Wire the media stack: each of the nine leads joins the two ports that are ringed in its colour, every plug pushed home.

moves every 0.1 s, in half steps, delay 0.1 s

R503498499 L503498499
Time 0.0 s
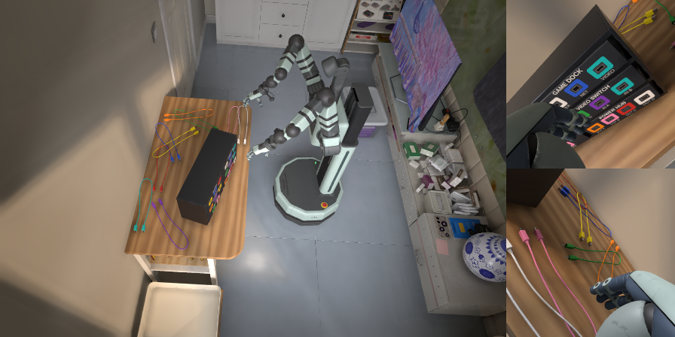C557 R521875609500600499400500494081t513490603i518589604m503590605r489590602e580801663 L528867509501600499600500507081t513510603i518411604m503411605r489410602e603786542

Rm500499500
Ri498500500m500484499r500491501
Ri496500500m500463488r500464495
Ri496500500m501452468r502446473
Ri497500500m502462463r502455456
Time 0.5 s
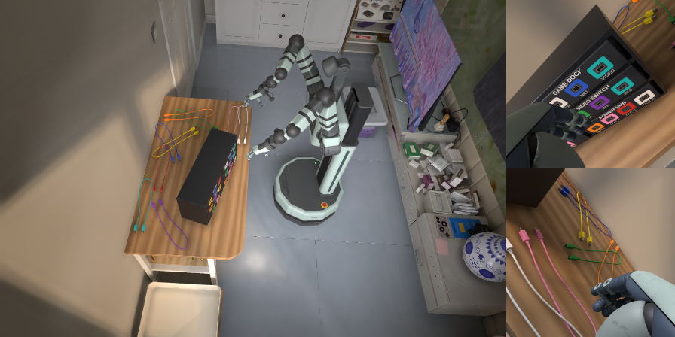C557 R521875609500600499400500494074t513490603i515589604m503564600r489568602e580801663 L528867509501600499600500507081t513510603i518411604m503411605r489410602e603786542

Rm502482471r502478459
Rm501495487r501496477
Rm500498494
Rm500500496r500500497
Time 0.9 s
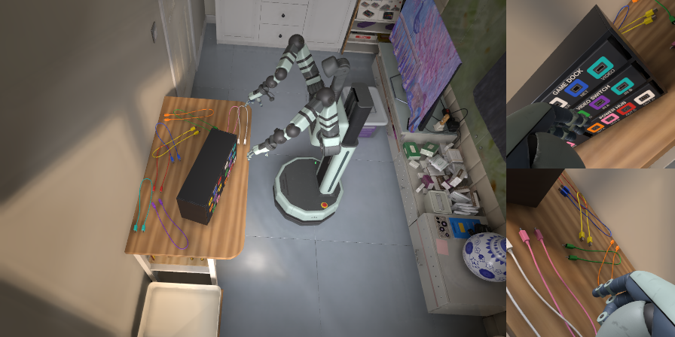C557 R521875609500600499400500494061t513490603i513589604m505536566r491534558e580801663 L528867509501600499600500507081t513510603i518411604m503411605r489410602e603786542

Rt500503501i500497501 L503502499503498499500t500497501i500503501m500504500r500504500
Rt500507501i499493501 L504506495507494499500t500493501i500507501m500507500r500507500
Rt500510501i500490501 L504512489515488495500t500490501i500510501m500510500r500510500
Rt500511500i500489500 L508516486525482493500t500489500i500511500m500511500r500511500
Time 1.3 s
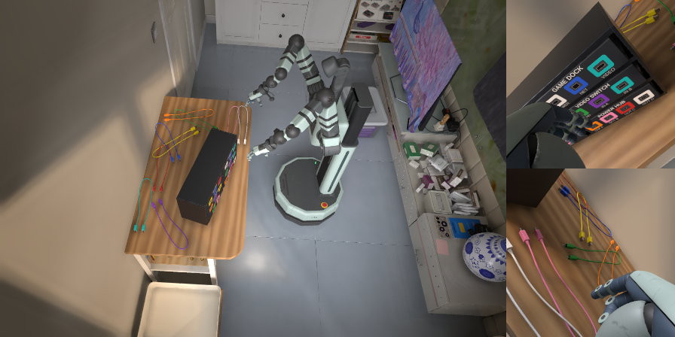C557 R521875609500600499400500494054t513494604i513584605m505537563r491534556e580801663 L528868508502600503600498510078t513506604i518416606m503415605r490415602e603786541

Rt500511500i500490500 L509522482532474489500t500489500i500510500m500511500r500511500
Rt500511500i500490500 L511528478538470487500t500489500i500511500m500512500r500511500
Rt500511500i500489500 L512530477540468486500t500488500i500511500m500512500r500511500
Rt500512500i500489500 L513530477540468486500t500488500i500511500m500512500r500512500
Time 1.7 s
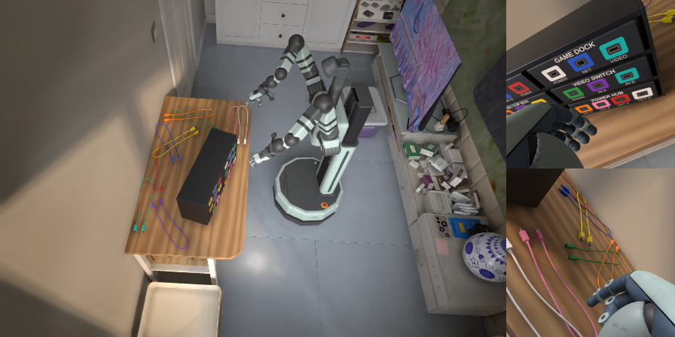C557 R521875609500600499400500494034t513507605i513571605m505537563r491534556e580801663 L530873505507595529595485527051t513493605i518429606m503429605r490428602e599785529

Rt500510500i500488500 L513532477540468486500t500489500i500511500m500511500r500512500
Rt500509500i500495500 L515532478540468486500t500498500i500502500m500501500r500506500
Rt500503500i500496500 L515532478541468489500t501489498i500507499m500503499r500505500
Rt500503500i500497500 L515532480542468487500t500500499i500503500m500502500r500501500
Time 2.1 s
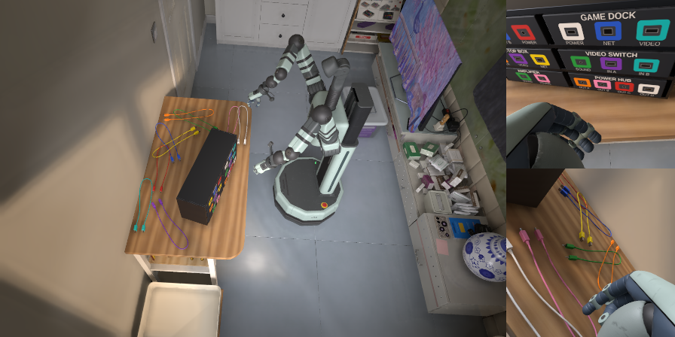C557 R521875609500600499400500494017t513518605i513560605m505537563r491534556e580801663 L532880502505581558584465542032t513483605i518439606m503438605r490440602e596786513

Rt500500499i500499500 L515532480540468486500t500497500m500504500r500502500
Rt501508498i501491498m500500499r500500499 L515534480540468486500t500495499i500503499
Rt500501500i500499500m500500499r501500500 L516534481540468486500t501483496i500509497m500504498
Rt500504500i500495499r500500499 L516534481540466486500t500500501i500499500m500501500
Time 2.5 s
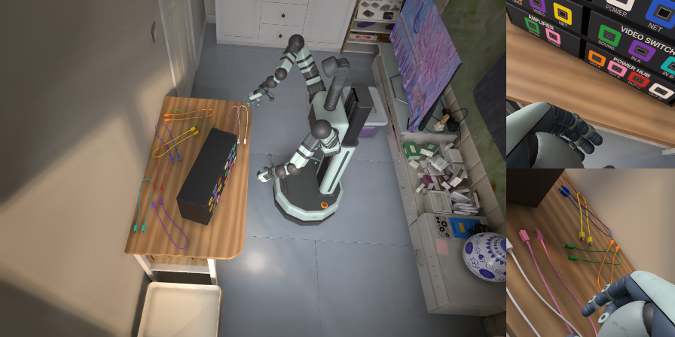C557 R521875609500600499400500494011t513522603i513555605m505537562r491534555e580801663 L535887498495559581568443546022t513477604i518444605m503442605r490442602e594791496

Rt500513497i501488496m500500498r500500498 L516532483540466486500t500497500i500502500m500502500
Rt499500500i499500500m500500501r500500501 L518532483539468488500t499509502i500495501m500499501
Rt499497501i499505502m500500501r500500501 L517532485537470489500i500497501
L513528488532474489500e503542450
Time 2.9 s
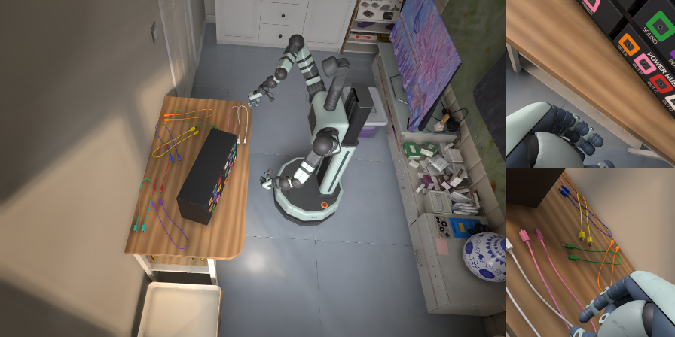C557 R521875609500600500400500494006t513526603i513552604m505536562r492534555e580801663 L538894495476531592548422539020t513476604i518444605m504443605r490442602e596802476

Ri500505501 L510520491525480491500
R501500503 L509512495517488494500
L505506498510494497500
hold
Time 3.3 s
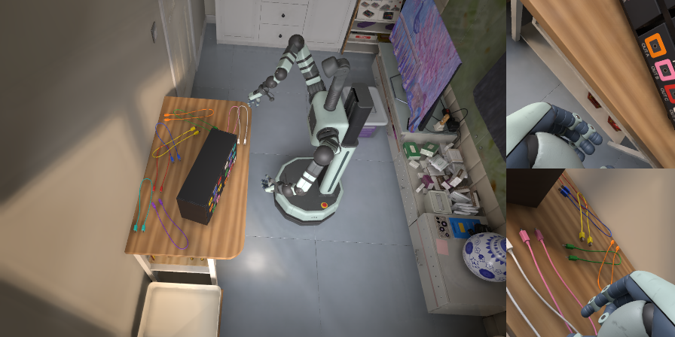C557 R521875609500600500400500494012t512522605i513557605m505537562r492534555e580801663 L539897493468519593541415532023t512479604i518442606m503443605r490442602e597806471

hold
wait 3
R504498501 L503496503
hold
R503498503
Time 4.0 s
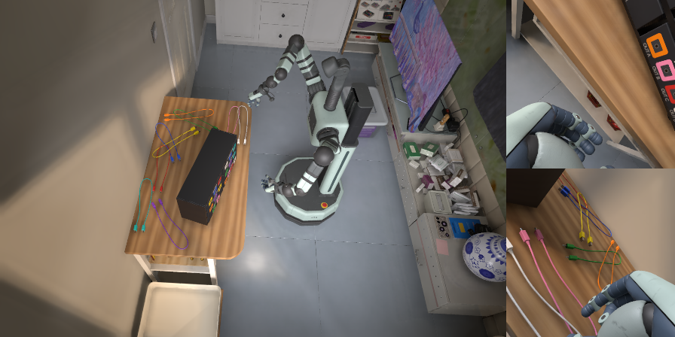C557 R522875609500600500400500494012t512522605i513557605m505537562r492534555e580801663 L539897493468519593541414532024t512479604i518442606m503443605r490442602e597807470

hold
hold
R502498501 L502498501
R502492501e498492499 L502490501e497492501
R502478501e498480499 L502478501e497478501
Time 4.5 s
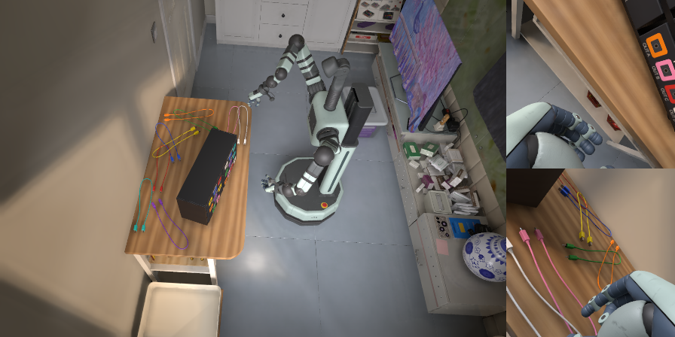C557 R522875609500600500400500494012t512522605i513557605m505537562r492534555e580801664 L539897493467519593541414532024t512479604i518442606m503443605r490442602e598807470

R502466501e498466499 L502464501e498466499
R502456501e500458500 L504454501e502458501
R501446503e503456499 L504446501e505452504
R503450503e502458501 L501450503e501454503
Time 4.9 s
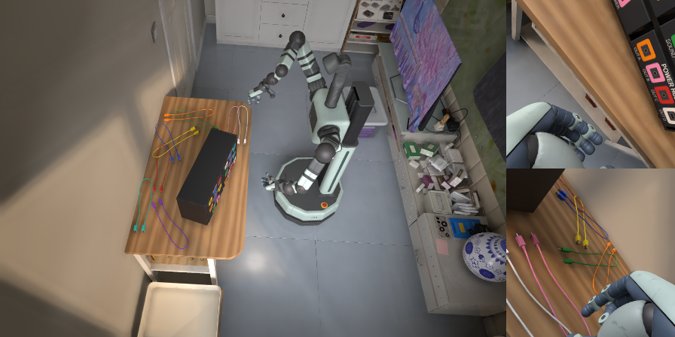C557 R522868609500600499400500494012t512522605i513557605m505537562r492534555e580795664 L539890493467519593541414532024t512479604i518442606m503443605r490442602e598800471

R504454501e500458500 L501454503e499456502
R502460501e496460499 L502460501e496462499
R500458500e498458499 L502458501e498460499
R502458501e498460499 L502458501e500460500
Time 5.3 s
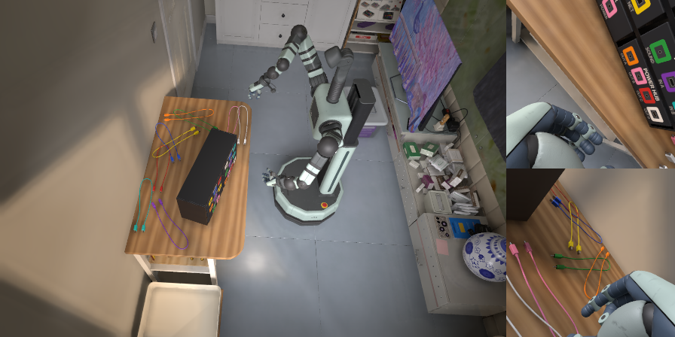C557 R522857609500600500400500494012t512522605i513557605m505537562r492534555e581785664 L539879493467519593541414532024t512479604i518442606m503443605r490442602e598790471

R503458503e498460499 L502458501e500460500
R503462503e498462499 L502460501e498462499
R502460501e498462499 L501460503e498462499
R502462501e496462499 L501462503e498462499
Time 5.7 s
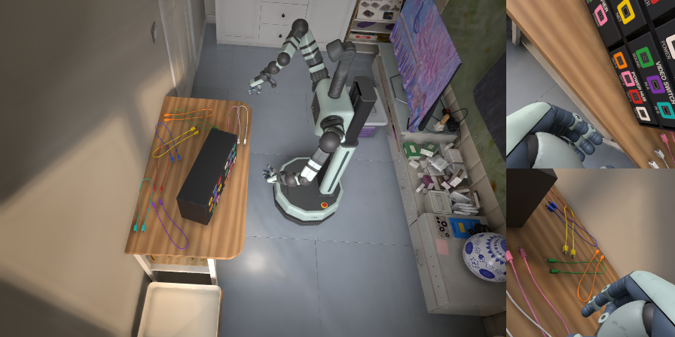C557 R522848609500600500400500494012t512522605i513557605m505537562r492534555e581774664 L539869493467519593541414532024t512479604i518442606m503443605r490442602e598779471

R502460501e496460499 L502460501e498460499
R502464501e496460499 L504462501e496462499
R501474503e492466499 L504472501e493470495
R503488503e494482500
